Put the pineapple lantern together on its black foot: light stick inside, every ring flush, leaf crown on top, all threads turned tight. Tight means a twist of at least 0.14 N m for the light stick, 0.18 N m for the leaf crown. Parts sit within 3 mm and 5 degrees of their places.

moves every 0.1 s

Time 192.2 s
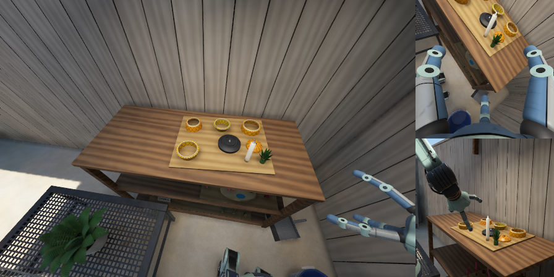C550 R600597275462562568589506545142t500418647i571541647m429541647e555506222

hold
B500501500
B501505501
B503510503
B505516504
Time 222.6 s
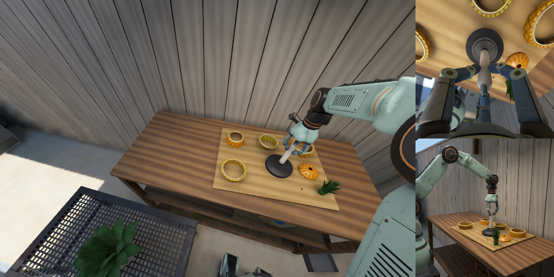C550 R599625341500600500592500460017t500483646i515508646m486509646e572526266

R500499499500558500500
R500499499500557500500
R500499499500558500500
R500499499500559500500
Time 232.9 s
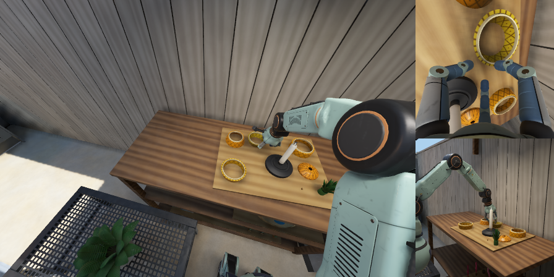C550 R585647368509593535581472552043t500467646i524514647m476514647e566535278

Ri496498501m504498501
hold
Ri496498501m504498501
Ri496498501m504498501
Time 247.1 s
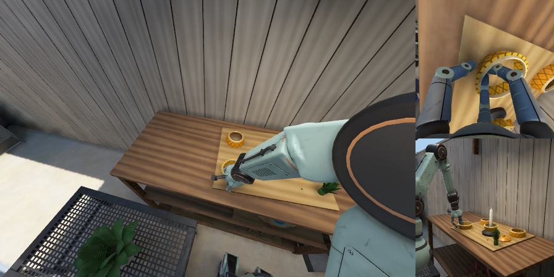C550 R532656322497595530537473589017t500473649i510506647m490505647e547520262

Rt500506500
Rt500507500
Rt500508499
Rt500509498
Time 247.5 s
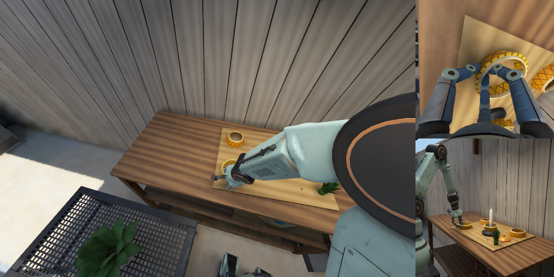C550 R532657322497595530537473589012t500482649i510506647m490506647e547520262

Rt500509498
Rt500509497
Rt500509497m499498499
Rt500510497i500498500
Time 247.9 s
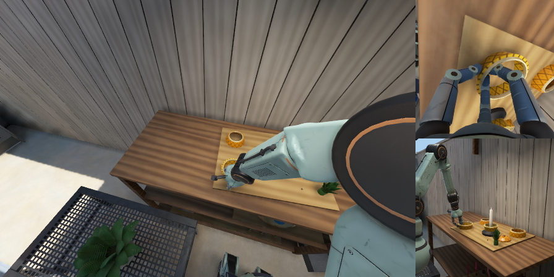C550 R532657322497595530537473589010t500486648i510508647m490507647e547520262

R500499500i500496500m499496499
R501494500t500511496i501493500m499495500
R503487501501501499500t500513494i500492499m499494500
R507475502501502499500
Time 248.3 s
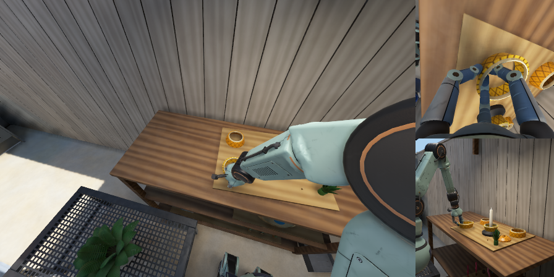C550 R533653322498595531538472588009t500487648i510508648m489506647e548519260

R510462503500502500500
R514453503500503500500
R517449503500504500500
R518448504500504500500
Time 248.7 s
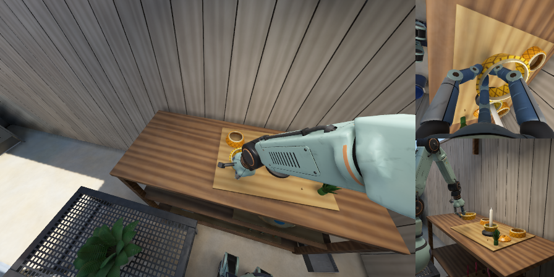C550 R539632323499595530542473586008t500487648i509508647m489505647e553512245

R518447505500504500500
R519448504500505499500
R520449504500505499500
R523451505500506499500
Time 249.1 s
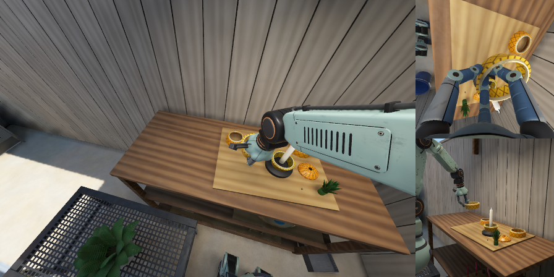C550 R548609325501595530548473583008t500487648i509508647m489505647e556508231

R528457507500507499500
R536467509500508499500
R543478510500510500500
R549491510500512500500
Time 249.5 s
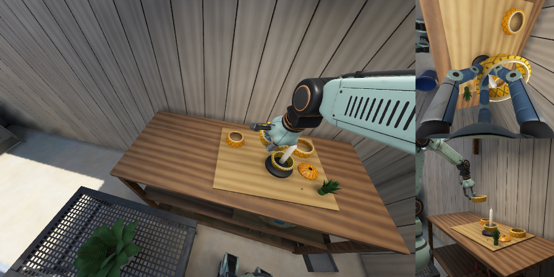C550 R565597328505595530559473576008t500487648i509507647m489505647e557507227

R552503511500513499500
R549513511501512499500
R544520510501511499500
R531530506501508498500
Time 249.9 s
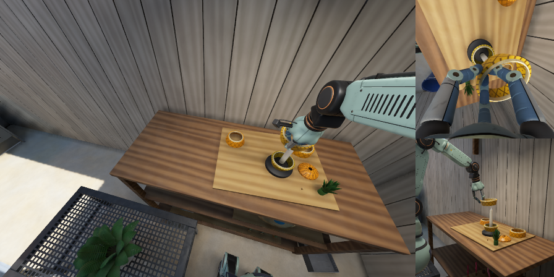C550 R585603332510595529571473565008t500487648i509507647m489505647e559509234

R520539504501505498500
R509544502
R503546500
R500544499
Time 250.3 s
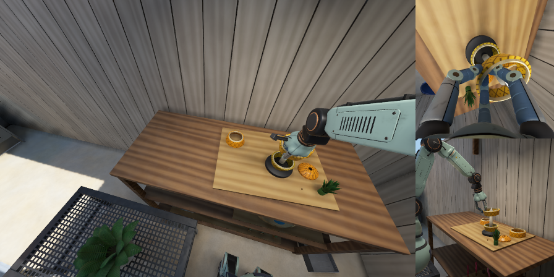C550 R589622332512595529573472563008t500487648i509507647m489505647e563512244

R499540499500501500500
R499530500
R499520500
R500509499
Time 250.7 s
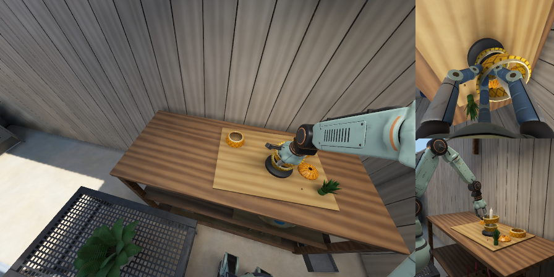C550 R589634332512595528573472562008t500487648i509507647m489505647e564515252

hold
R500500500
hold
hold
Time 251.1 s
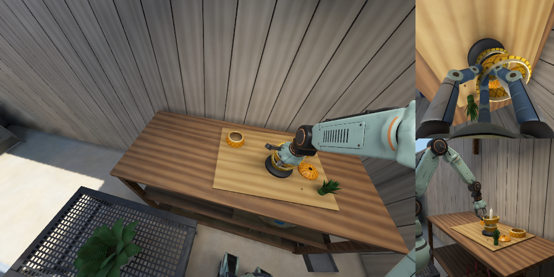C550 R589635333512595528573472562008t500487648i509507647m489505647e565516252

hold
R500501500
R500504501498500501500
R500507502496500503500
